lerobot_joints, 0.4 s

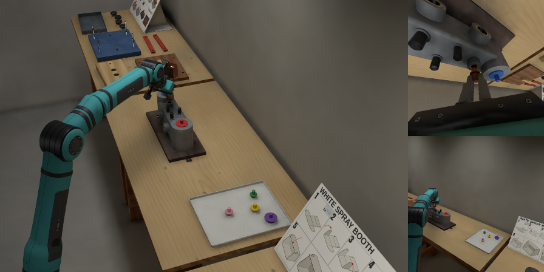R joints -36 21 73 0 52 0, 815 546 995, 45 32 -83, -59 81 0, 11. Camera 108 -1276 2167, 35 73 -58, 90 -44 0
{"j1.pos": -36.0, "j2.pos": 20.8, "j3.pos": 73.3, "j4.pos": -0.4, "j5.pos": 51.8, "j6.pos": 0.2, "grip.pos": 10}

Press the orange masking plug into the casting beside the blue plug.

{"j1.pos": -36.0, "j2.pos": 20.8, "j3.pos": 74.4, "j4.pos": -0.4, "j5.pos": 50.8, "j6.pos": 0.2, "grip.pos": 0}
